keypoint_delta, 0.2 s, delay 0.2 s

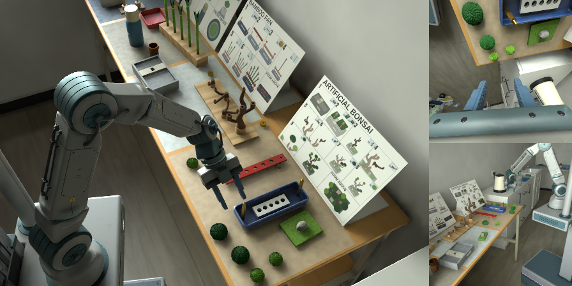R 59 984 608, 40 80 -45, 87 -18 46, 48. Base. Camera 1214, 1 77 64, 100 -1 0

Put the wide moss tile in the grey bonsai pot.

R555522482483536572492515524
